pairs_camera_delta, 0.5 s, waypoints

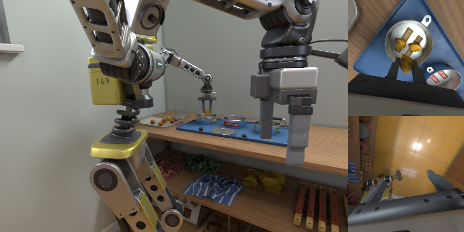R 175 45 343, 4 98 20, -10 21 -97, 110. L 211 -30 1308, 3 98 20, 100 -2 -6, 32. Base. Camera 332, -4 -98 -20

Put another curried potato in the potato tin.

L: position x=+1 y=+17 z=+3 rotation rx=-0.2 ry=+0.2 rz=-0.5 grip=-1 | base forward=+0 left=+0 turn_left=+0.0
